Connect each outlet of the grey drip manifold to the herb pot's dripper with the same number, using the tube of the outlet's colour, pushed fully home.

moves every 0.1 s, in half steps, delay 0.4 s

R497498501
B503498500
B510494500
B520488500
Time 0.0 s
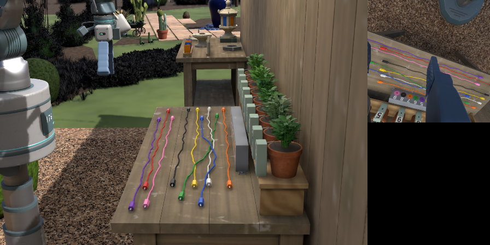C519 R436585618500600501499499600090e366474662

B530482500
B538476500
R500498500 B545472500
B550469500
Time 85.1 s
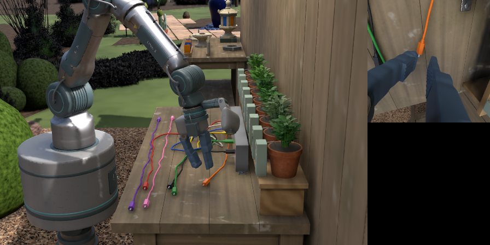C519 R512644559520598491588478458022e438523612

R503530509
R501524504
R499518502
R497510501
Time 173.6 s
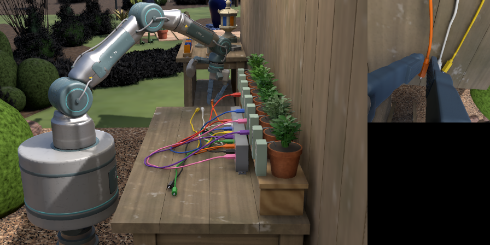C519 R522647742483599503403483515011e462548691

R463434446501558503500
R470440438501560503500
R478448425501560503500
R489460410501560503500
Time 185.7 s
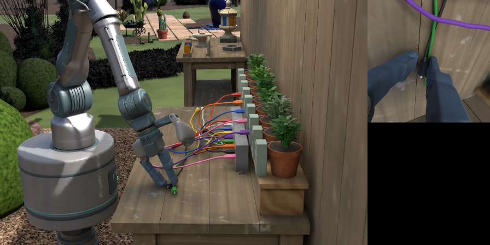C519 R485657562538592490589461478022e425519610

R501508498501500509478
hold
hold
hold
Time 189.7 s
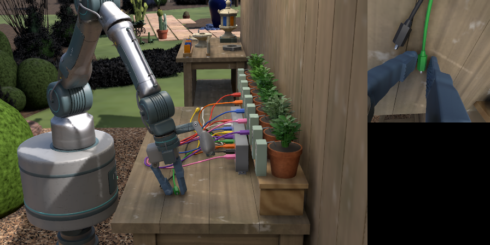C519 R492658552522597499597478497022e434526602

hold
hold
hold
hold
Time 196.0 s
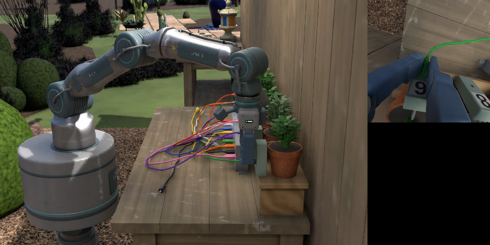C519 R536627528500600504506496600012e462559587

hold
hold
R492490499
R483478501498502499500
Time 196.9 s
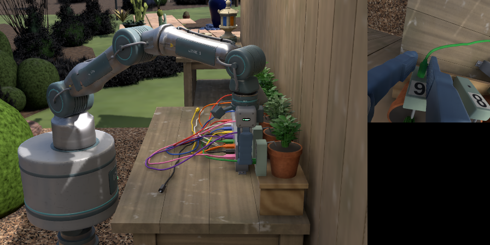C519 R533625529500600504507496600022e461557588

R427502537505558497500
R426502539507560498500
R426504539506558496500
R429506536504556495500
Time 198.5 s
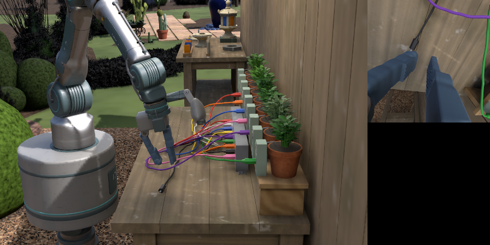C519 R485637554520598499598480494022e422517612

R492504506500508500500
hold
hold
R499498489500496500500
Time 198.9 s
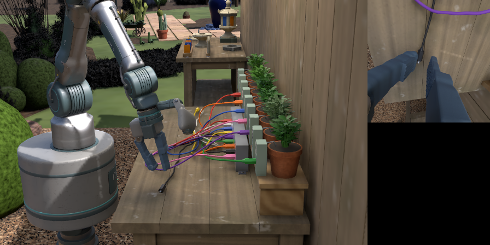C519 R480643557522597493593477471022e420516615

R499496477500492500500
R499498472500490500500
R497496476500492500500
R497496489500496500500
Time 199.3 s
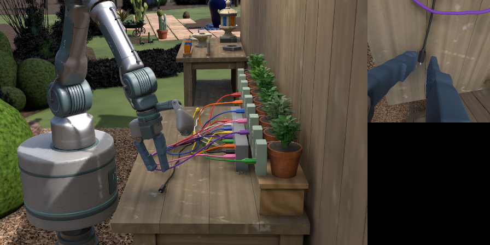C519 R480644557521597493593478470022e420516615

R499496497
hold
hold
R501512509
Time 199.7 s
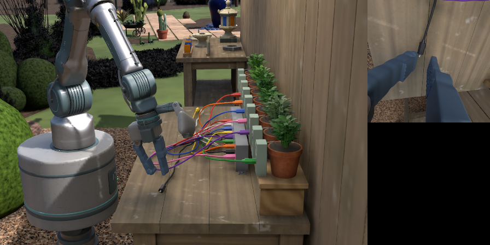C519 R480643551522598495595478476022e422517611

R505530518
R507542523
R507544523
R505540518498502499500
R503532511
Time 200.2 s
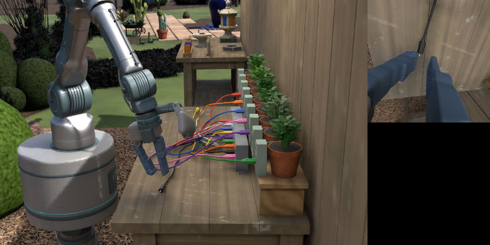C519 R481646553522597495594478476022e423518610

R500524506
R499518502
hold
R497502501
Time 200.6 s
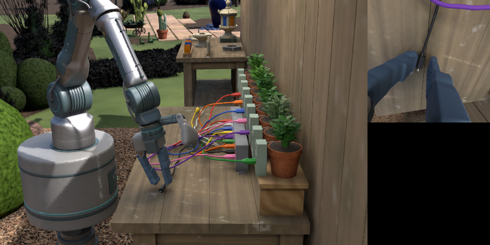C519 R482655557522597494594478475022e427521608

R497502501500500500478
hold
hold
hold
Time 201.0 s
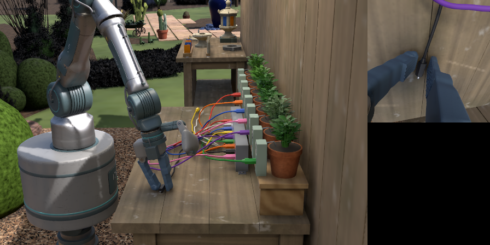C519 R482658557522597494594478475022e428522606

hold
hold
R500482500
R502462501500498500500
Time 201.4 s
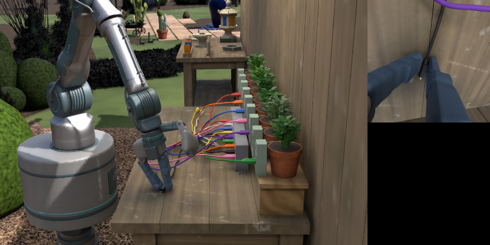C519 R482658557521598494594478475012e428522606

R503442503500486500500
R504434506500474500500
R509440505499460502500
R516452503501450503500
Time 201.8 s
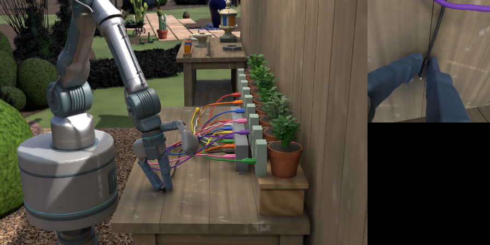C519 R482658557521598494594478475012e428521607

R518458504501442504500
R517456506501438504500
R517454506499438502500
R517454506499438502500
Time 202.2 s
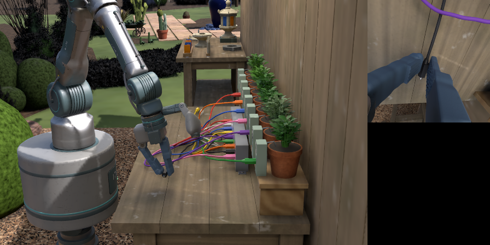C519 R484645557522598498597478493012e424518612

R517454506499438504500
R518454504499438504500
R520458504497440503500
R522462503497442501500
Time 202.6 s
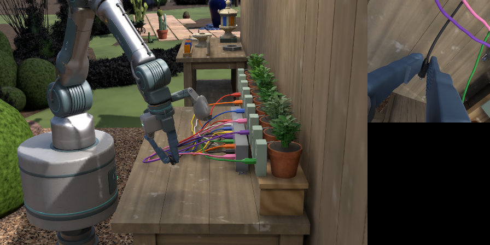C519 R488636558518598507591481537012e424518612

R537468504499444502500
R554478501499448502500
R576490500497452501500
R589498500497458501500
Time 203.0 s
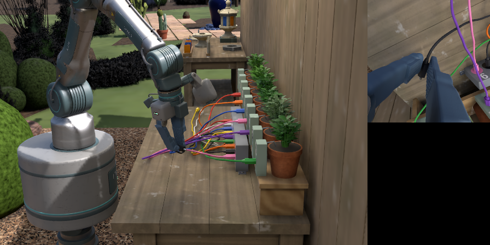C519 R493626559510599512560484578012e428519612

R586504501498466499500
R575506501498472499500
R554502501499480497500
R538500500499486497500
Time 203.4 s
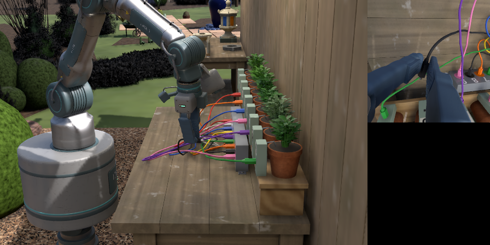C519 R504622559504599514530485594012e435524609

R518498502
R506498502498498499500
hold
hold
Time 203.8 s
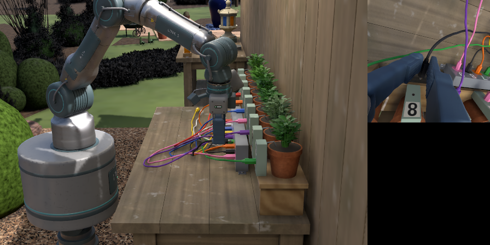C519 R521624558501599514509486599012e447532605

R509502497
R524508491
R530510491
R528508492
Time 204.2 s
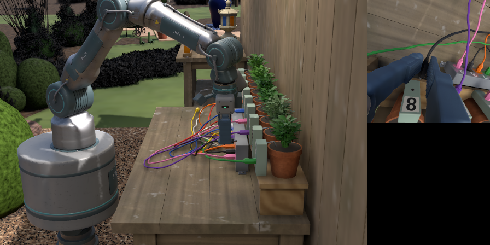C519 R524624558501599513506487599012e449533605

R527502496
R524500497
R519498500
R512496502
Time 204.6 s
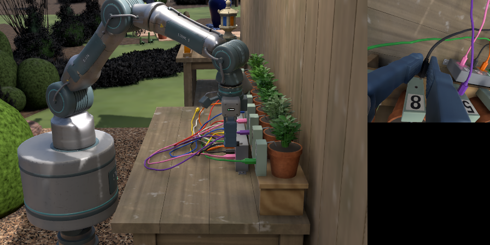C519 R528626557501599513506487599012e453537603

R510496501
R513496500
R517496499
R521496499
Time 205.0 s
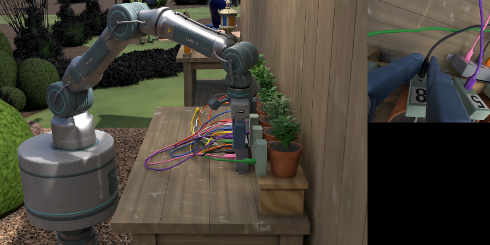C519 R534627556501599513506487599012e457542601

R526496498
R530496497
hold
hold
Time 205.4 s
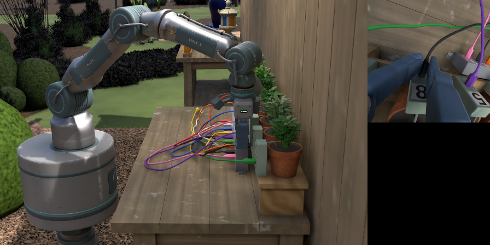C519 R535627556500599513506487599012e459544600

R513496498
R504496499
R498496499
R496496501
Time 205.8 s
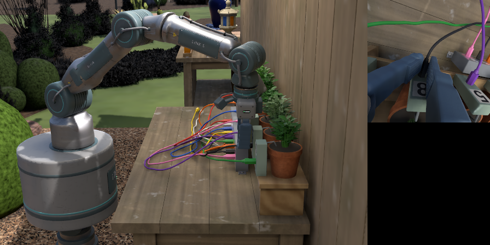C519 R537627556498599514506486599012e461547599

R496496501
hold
hold
R493496502
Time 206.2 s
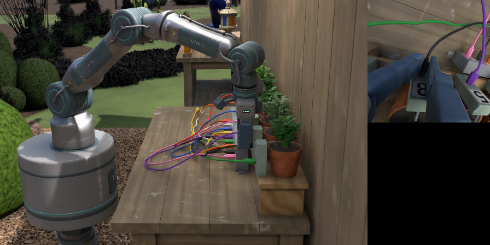C519 R537627556500599513506487599012e459544600

hold
R491496501
hold
hold
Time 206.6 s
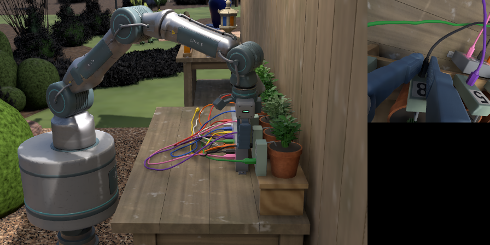C519 R537627556500599513506487599012e459544601

R497496503
R497496503500500500500
hold
hold
R497496503
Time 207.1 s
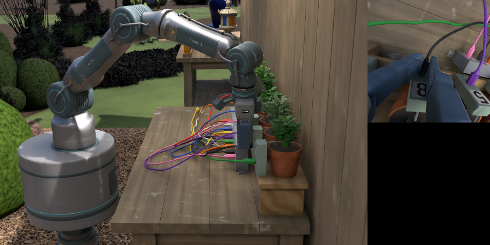C519 R537627556501599513505487599012e458543601

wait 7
R497496503500500500510
R495496503
R493494502
R491494501
hold
hold
hold
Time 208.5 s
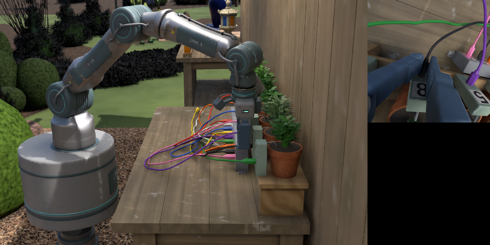C519 R537627556501599513506487599012e458543601

hold
hold
hold
R498496499
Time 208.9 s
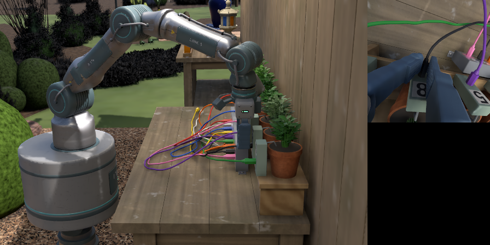C519 R536627556501599513506487599017e458543601

R489484503
R477470505500498500500
R458460518500496500500
R443464532500492500500
R425472549500486500500
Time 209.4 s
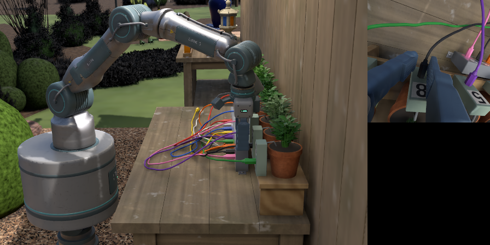C519 R536626556501599513506487599022e458543601

R414484564500482500500
R420492585500478500500
R434494605501474503500
R457498619501472503500
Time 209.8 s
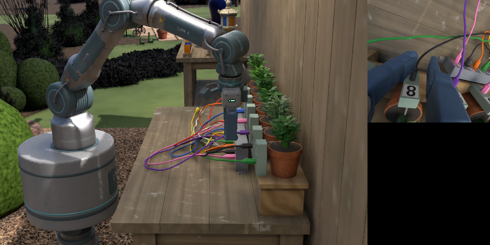C519 R526620560501599513501487599022e451535605

R479500623501474503500
R492502626502474501500
R500504628502474501500
R502504629504474501500
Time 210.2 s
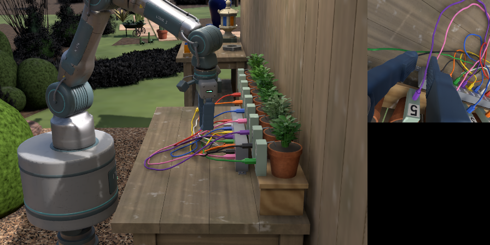C519 R510618579498599513484487598022e437521617

R504502630504474501500
R505502628502474501500
R502502629502474501500
R502504629504474501500
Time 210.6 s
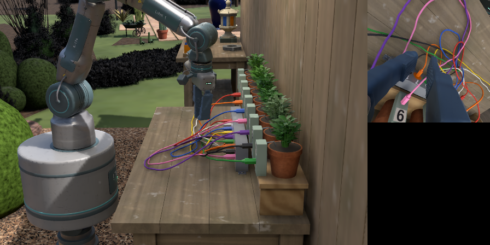C519 R508620610495599513463486592022e430515632

R505502628504472501500
R505504628502472501500
R504504630503474499500
R504502630504474499500
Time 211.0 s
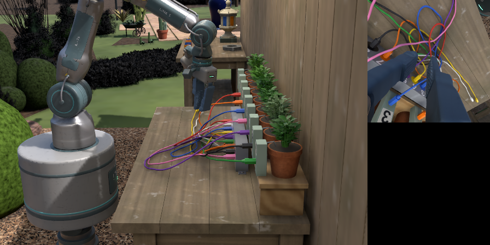C519 R508621637492599512446486583022e429514640

R505502628504474501500
R505504628502474501500
R504504630502474501500
R504502630504474501500
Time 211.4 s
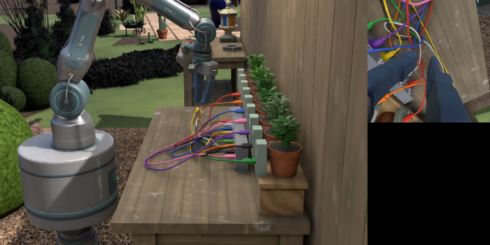C519 R508622664489599510430485570022e431514649

R505502628504474501500
R505504628504474501500
R505504628502474501500
R503510625502476501500
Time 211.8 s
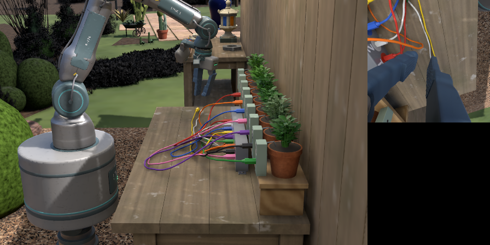C519 R509623691486599508418484554022e436518659

R503518619504476499500
R503536606504476501500
R503552594502478501500
R503562575502484501500
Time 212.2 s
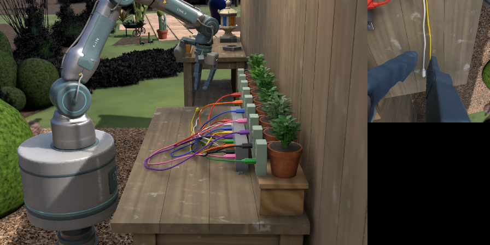C519 R510624715485599505410484539022e441522668

R502558553503488499500
R501548534503492499500
R501534523503494499500
R500518513502496501500
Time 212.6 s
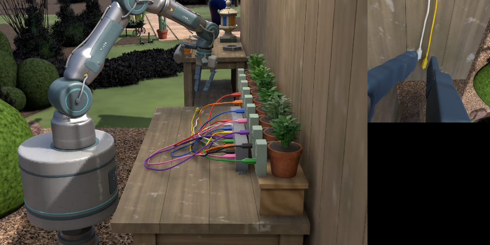C519 R510633737483599503404483524022e449531682

hold
hold
hold
hold
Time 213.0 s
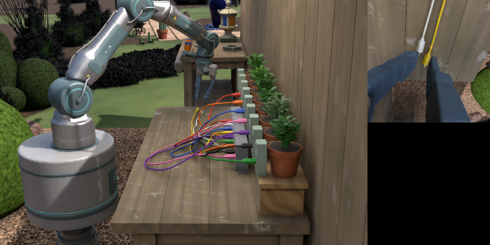C519 R510643744483598503403483518022e453538689

hold
hold
R497498495
hold
R499496496
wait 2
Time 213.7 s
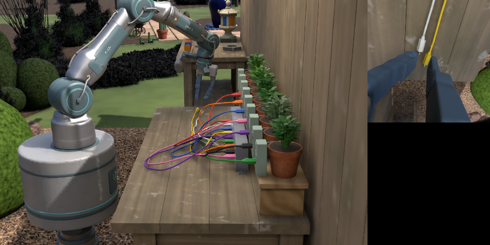C519 R510644744483598503403482517022e453539689

R497512489500500500497
R496528480
R496540473
R496544473
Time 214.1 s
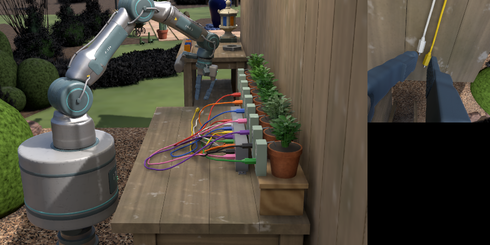C519 R511644744483598503403482517022e453539689

R497542478501498498500
R496534486
R498524493
R499518497
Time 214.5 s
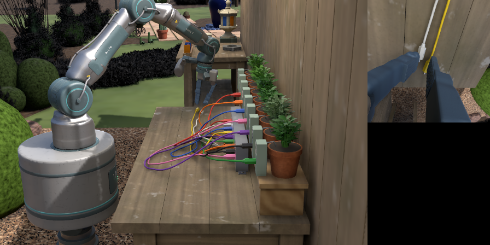C519 R510649740483598503403482517019e454539688

R498508499
hold
R498502499500500500481
hold
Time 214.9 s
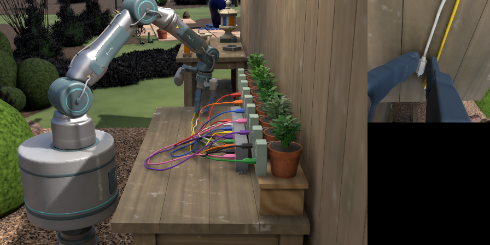C519 R510657737483599503403483516019e456541689

hold
hold
hold
hold
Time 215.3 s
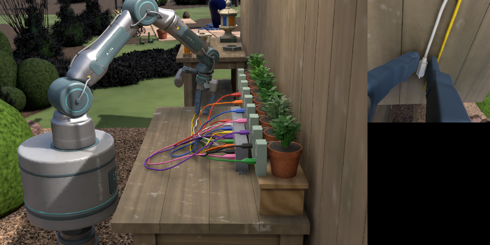C519 R510658737483599503403483516019e457541689

hold
hold
R498484499
R498466499500502500500
